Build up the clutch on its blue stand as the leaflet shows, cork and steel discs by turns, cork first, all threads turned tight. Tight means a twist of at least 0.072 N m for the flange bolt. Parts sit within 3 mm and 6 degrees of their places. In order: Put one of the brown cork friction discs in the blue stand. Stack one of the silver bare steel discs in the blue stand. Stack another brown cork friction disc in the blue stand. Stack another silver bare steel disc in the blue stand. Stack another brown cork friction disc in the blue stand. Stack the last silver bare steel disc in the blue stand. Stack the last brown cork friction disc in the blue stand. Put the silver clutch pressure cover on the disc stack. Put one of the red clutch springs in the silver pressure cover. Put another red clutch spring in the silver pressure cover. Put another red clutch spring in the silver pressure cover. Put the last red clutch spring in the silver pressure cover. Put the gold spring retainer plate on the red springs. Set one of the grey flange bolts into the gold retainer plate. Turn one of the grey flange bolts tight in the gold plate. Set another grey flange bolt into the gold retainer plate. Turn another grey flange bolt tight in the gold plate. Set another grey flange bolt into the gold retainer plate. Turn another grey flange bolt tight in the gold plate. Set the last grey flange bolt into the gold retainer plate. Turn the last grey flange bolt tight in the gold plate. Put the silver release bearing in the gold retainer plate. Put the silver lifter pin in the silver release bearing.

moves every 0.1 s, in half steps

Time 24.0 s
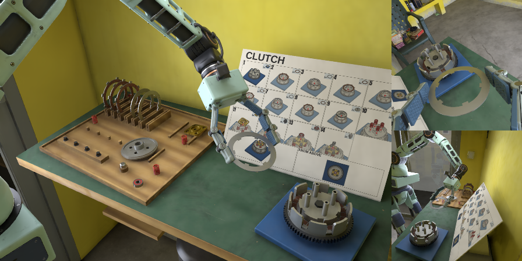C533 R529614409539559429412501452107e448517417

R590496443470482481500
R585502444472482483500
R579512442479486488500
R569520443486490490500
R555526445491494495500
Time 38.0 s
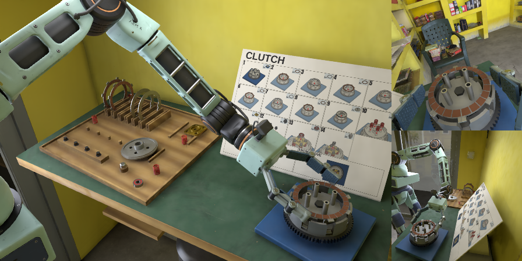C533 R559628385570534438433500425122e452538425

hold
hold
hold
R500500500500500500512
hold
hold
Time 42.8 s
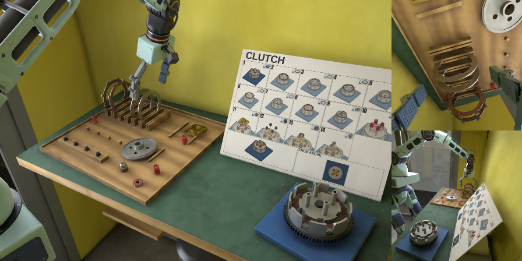C533 R458618501472594520442500418121e454515411

R500520500
R502534501e500514513
R501546502
R499548502
R500546500
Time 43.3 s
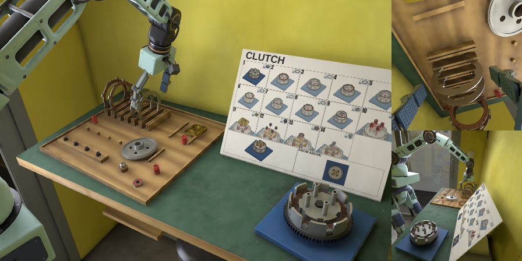C533 R458628501472594519442499418121e455519414

R500536500
R500530500
R500520500
R500514500
hold
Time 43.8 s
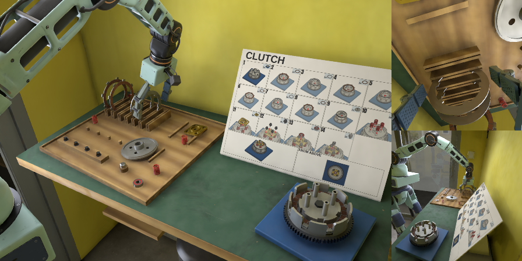C533 R458635501472594520442499418121e456523416

R500502500
R500500500500498500483
hold
R502500501500500500500
hold
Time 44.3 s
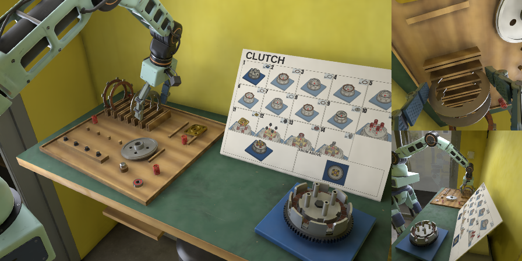C533 R458636501471594519443499418107e456524416

hold
hold
R500500500500500500496
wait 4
R500490500
R500480500
R501462498
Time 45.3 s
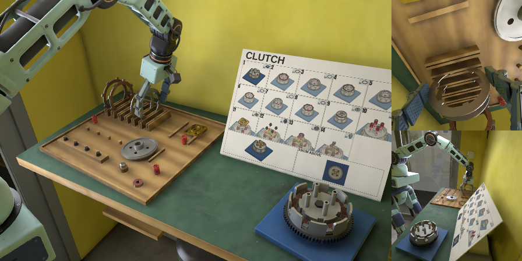C533 R458632501472594519443500418107e456523416

R503448497
R512442487497502497500
R522446475492502491500
R536462456486502485500
R551478440480504482500
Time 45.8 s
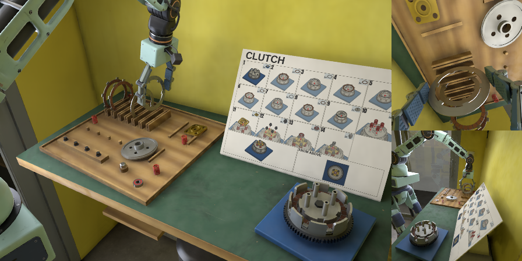C533 R464620494480597513441499419107e452513411

R565488427477504479500
R570492418474504476500
R570496416474506474500
R572496417473506471500
R575496415473506471500
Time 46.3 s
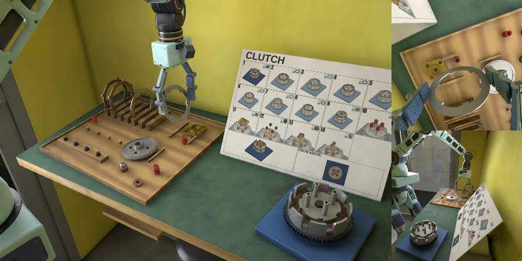C533 R484618472503600491436495423107e447506409

R572496417474506474500
R572496417474504474500
R570496416472504473500
R570494418472506473500
R572496419474506474500
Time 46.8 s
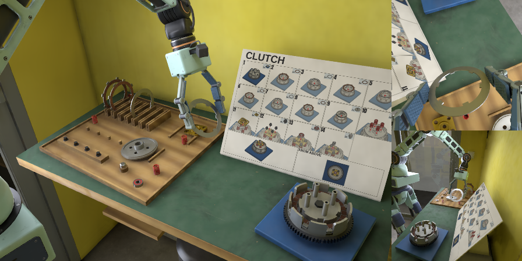C533 R504617449526591467430494428107e444506411

R575496415472506473500
R571496414472506473500e489518522
R571496414472504473500e491522524
R572494417475504472500
R572496417475506472500
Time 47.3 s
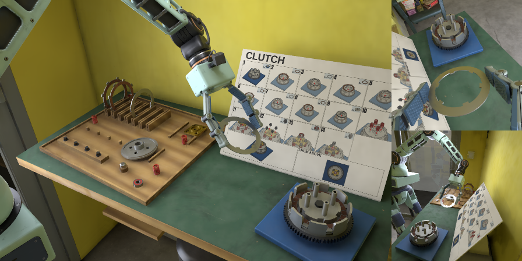C533 R524615426544571445425495434107e443511416

R570496418474506474500
R570494418472504473500
R572494417474504474500
R569498420476504474500
R567502420478504477500
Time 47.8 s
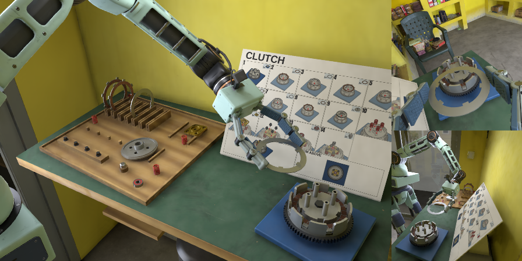C533 R543614403554544429421499439107e446523422

R564510425482502482500
R559520432489502488500
R550526442493500494500
R541528452
R526522468
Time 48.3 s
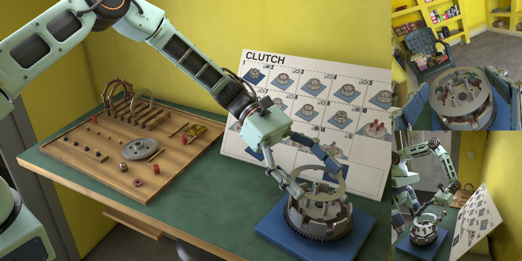C533 R557620387557534425420500440107e455535422

R516514480
R507506492
hold
hold
R500504500
R500510500
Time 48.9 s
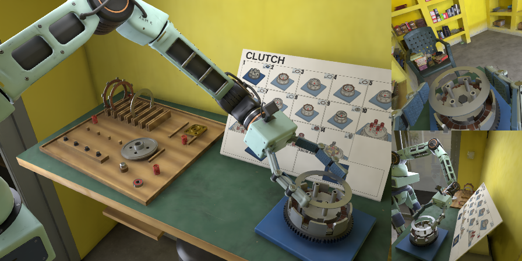C533 R558621385557534425420500439107e457537422

R500518500500502500500
R500524500498502499500
R501524498
R500518500
R498512499
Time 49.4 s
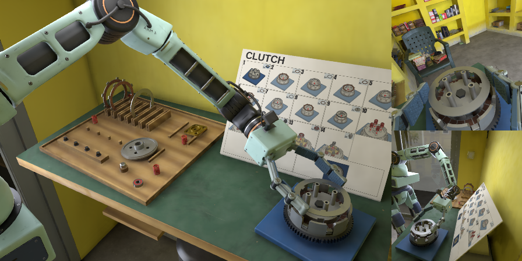C533 R559627385556533424420500440107e458542422

hold
R500502500
hold
hold
R500500500500500500514
hold
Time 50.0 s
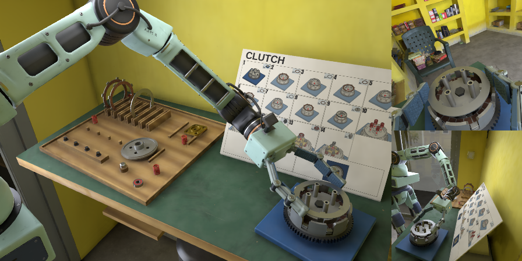C533 R558627385556534424420500440107e459542422

hold
hold
hold
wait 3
R498492501
R496482505
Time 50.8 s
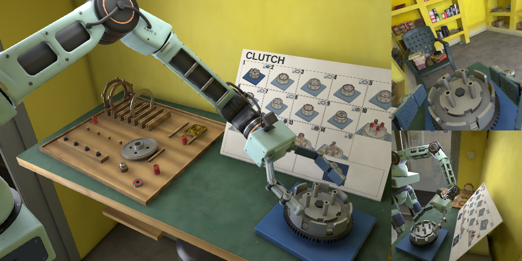C533 R558626385556534424420500440121e458542422

R490468512502500501500
R484458518503500503513
R470458533508496507500
R456466545514494508500
R438480561518494511500
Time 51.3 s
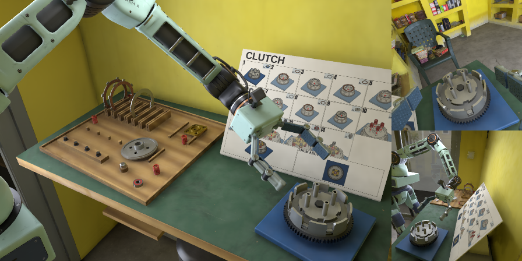C533 R550617394557543430422501437134e452528422

R429492571522492517500
R426496574524490517500
R426496574524492517500
R424498576526492518500
R424500576526490518500
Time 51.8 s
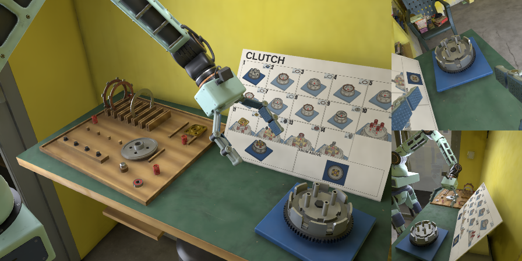C533 R529616415554566448428504430134e441510416

R423498578526490518500
R426498576525490520500
R426498576525490520500
R426498574526492518500
R426498576526492518500
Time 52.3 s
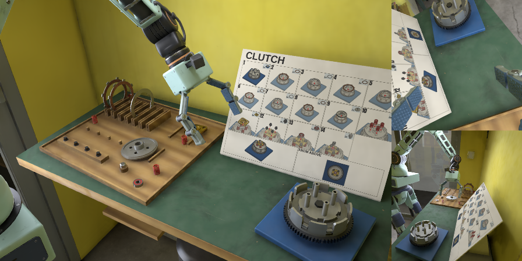C533 R508615436546584471434510425134e435498407

R423498578525490520500
R424498574525490520500
R426498574526490518500
R424498576526490518500
R424498576526490518500
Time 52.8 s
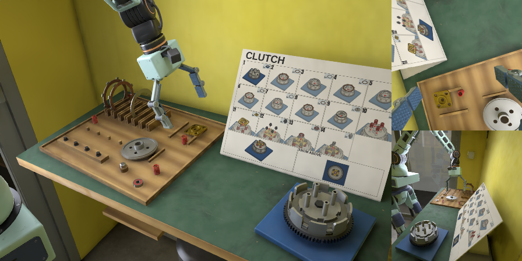C533 R487614457532595496440518422134e432491400

R423498578525490520500
R423496578525488520500
R423496580528488519500
R423496578528490519500
R424498576526490518500
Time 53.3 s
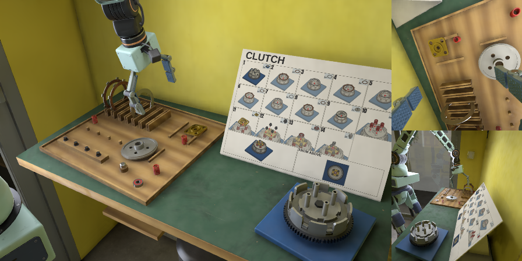C533 R465613478515596522444527422134e433490397

R424498576526488518500
R424498576525488520500
R424498576525490520500
R426500574524490517500
R426504574521492514500
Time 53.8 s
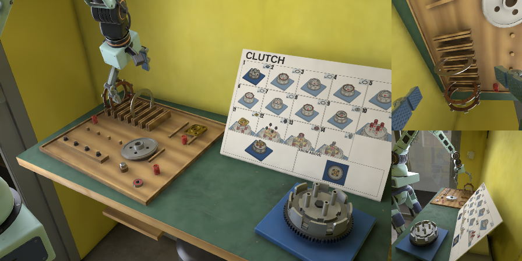C533 R444612498497590543446535423134e439493399

R432512568516494511500
R436520563510496507500
R447524553
R456524545
R470516531
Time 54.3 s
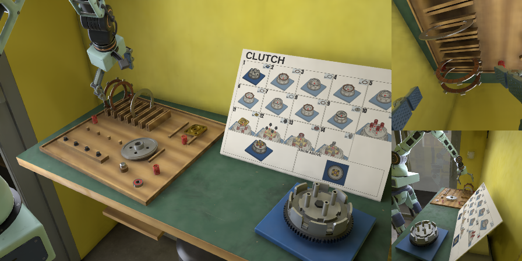C533 R429618513492587548447537424134e436501410

R482510518
R491504508
hold
hold
hold
R504508501
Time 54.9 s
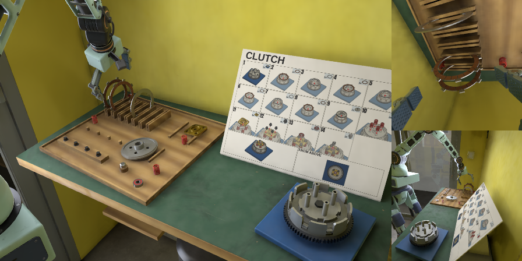C533 R428618515492587549446538424134e434502412

R505518504
R508534509
R509544513
R511546514
R511544514
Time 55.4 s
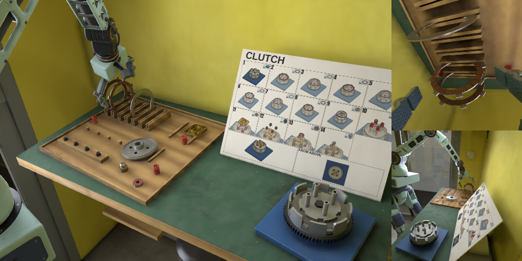C533 R430628517492587549446537424134e436508417

R509536511
R505528510
R504520507
R503514503
hold
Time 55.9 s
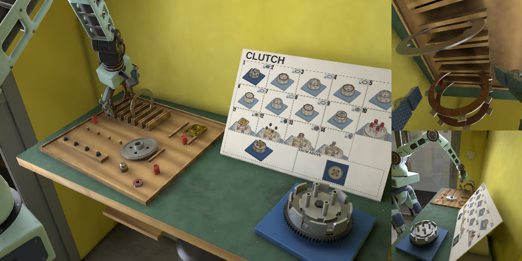C533 R431635520492587549446538424134e438514421

hold
R500500500501500498484
hold
hold
hold
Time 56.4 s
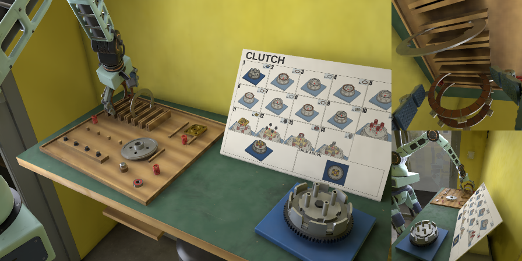C533 R432635520493587549447538425122e437514421

hold
hold
R500500500500500500496
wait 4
R498490499
R497480497
R495462494e490474483
R495446490e486464477
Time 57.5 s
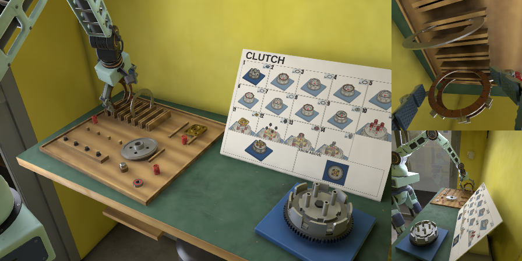C533 R431631519493587549447538425122e436511419

R493428488495500496500
R492418485490502493500
R493412481485506487500
R500414477480508484500
R516430467476508481500
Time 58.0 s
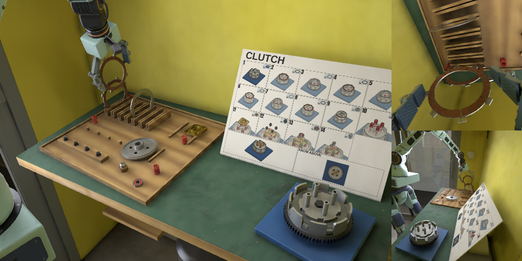C533 R430609514502592540447535423122e424498412

R534450454475508478500
R555476439477508479500
R571496429478508481500
R578506425478506483500
R579510421478506483500
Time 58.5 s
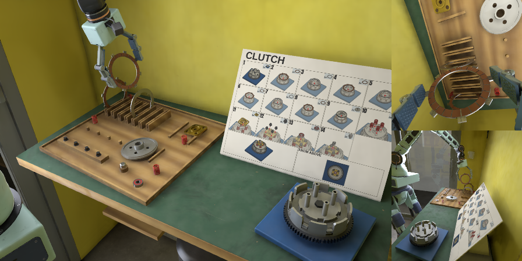C533 R445603497521596520448528420122e418493407

R579510423480508484500
R581510422480508482500
R579508423478506481500
R579508423478506483500
R579508423480508484500
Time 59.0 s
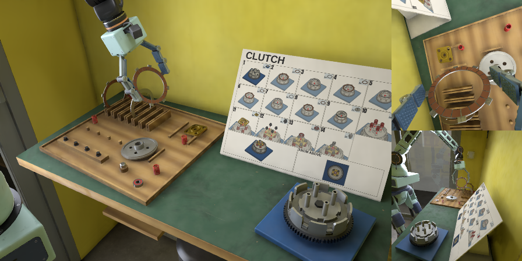C533 R466605476536593500447521418122e420492405

R579510421480508482500
R579510423480506482500
R579510421478506483500e500510513
R579508421480508484500
R576506424480506482500
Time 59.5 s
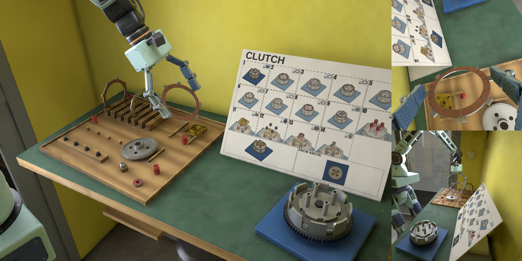C533 R488608455549585481444514418122e421494407

R579508423480506482500
R576508424480506482500
R577508422480506482500
R576508424480508484500
R579508423480508484500
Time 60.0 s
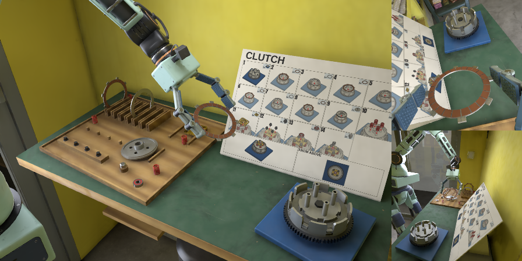C533 R510610433560570463441508420122e425500413

R578508425480506482500
R577506422480506482500
R577506422480506482500
R579508423480506484500
R578508427482504484500
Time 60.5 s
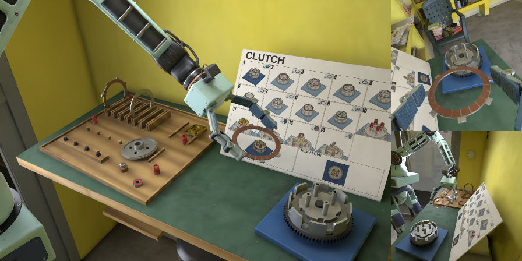C533 R532612412567551447436503423122e432512421

R576510426482504484500e528562531
R573512428484504485500
R568518432487504488500
R563524435492502491500
R554528445
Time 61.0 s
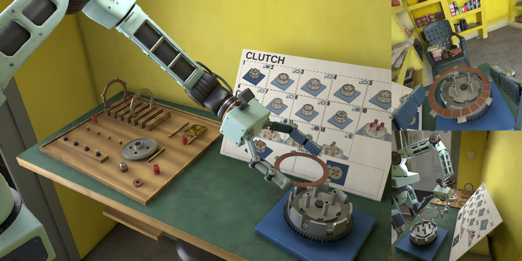C533 R550615394570536438433500426122e443528427

R542528456
R528524469500500500500
R518514482
R509506492
hold
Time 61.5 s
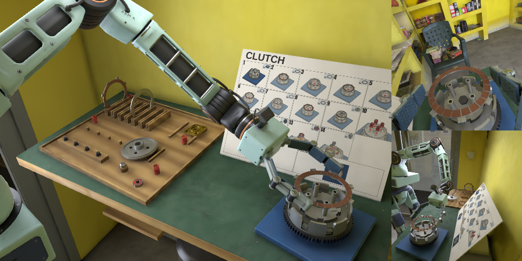C533 R559621385570534437433500426122e449534426

hold
hold
R500506500
R500512500
R500520500
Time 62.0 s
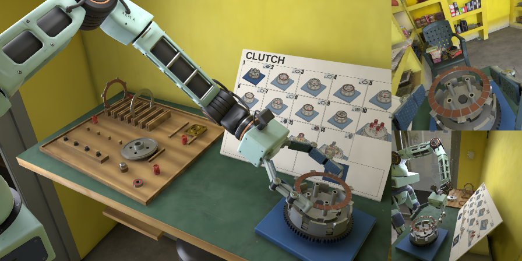C533 R559622385570535437433500425122e449535426

R498528499499498498500
R498528499
R500522500
R500514500
R500508500
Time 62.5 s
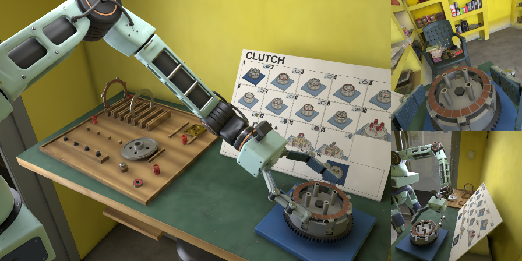C533 R559629385571533438434501425122e449541428

hold
hold
R500500500
hold
R500500500500500500512
hold
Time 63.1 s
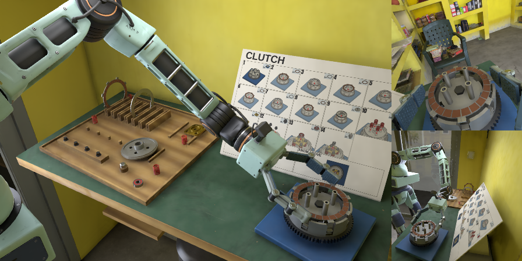C533 R559629385571533438434501425124e449541428

hold
hold
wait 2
R498492501
R495482503
R489468509501500502500
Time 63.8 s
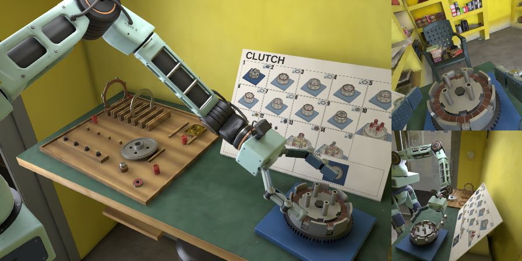C533 R558627385571533438434501425134e449539428

R482460518503500505487
R469458535508500509500
R458464550513500514500
R445476567517500522500
R436490577519498526500
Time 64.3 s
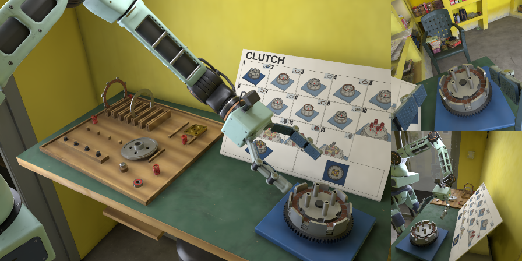C533 R549618396567547442435500424121e443521422

R432494582521498527500
R430496584521500527500
R432496584521500529500
R432498584523498530500
R429498586523498530500
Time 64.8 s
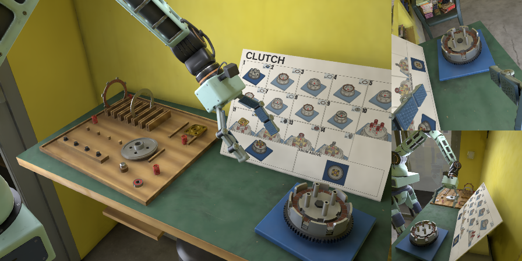C533 R529616419553572456437499423121e441505412

R429496586523500530500
R431496586523500530500
R432496584523498530500
R429498586523498530500
R429496588523498530500
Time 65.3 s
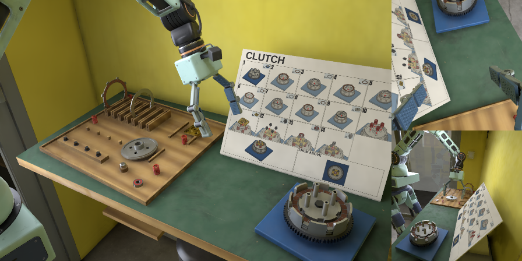C533 R510615442532591473438498421121e443500405

R431496586523500530500
R432496584523500530500
R429498586525498530500
R429496588525498530500
R429496586523498530500
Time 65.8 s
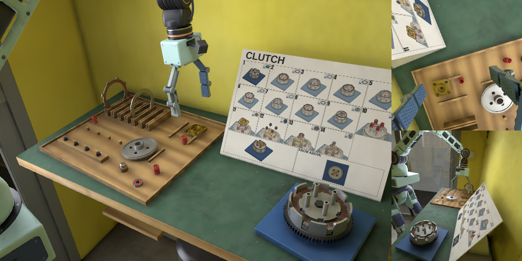C533 R490613465506600493440498420121e447501404

R429496586523498530500
R431496586523498530500
R431496586523500530500
R430500584521500527500
R430504577520500523500e510526517
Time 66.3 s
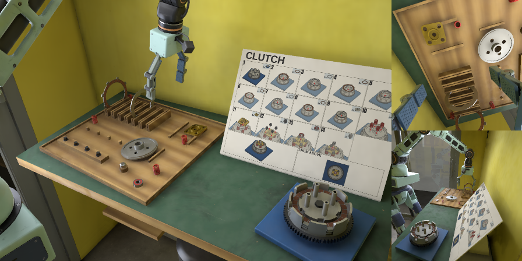C533 R471611489480597512442499419121e453508406

R430512567516500517500
R433522560509500511500
R442524550
R449526539
R466518525502500501500
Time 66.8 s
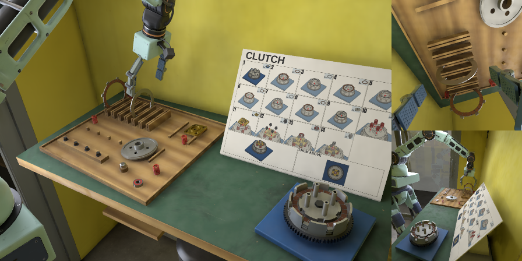C533 R454616504472594519442499418121e450514414

R479512515
R490506507
hold
hold
hold
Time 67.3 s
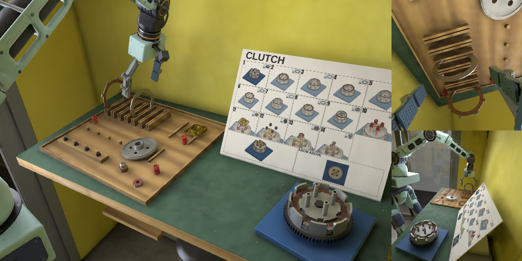C533 R451618506472594520442500418121e449515415

hold
R502508501
R502518501
R502534501
R500546500
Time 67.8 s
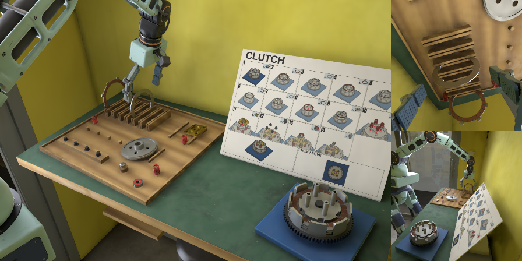C533 R451623506472594520442500418121e450517416

R499548502
R499546502
R500538500
R500532500
R500520500
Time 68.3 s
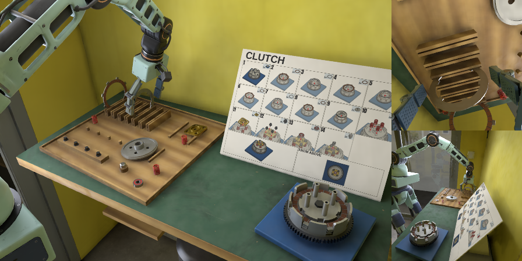C533 R451634506471594519442499418121e452523419

R502512501
R502506501
R500502500
hold
hold
R500500500500500500483
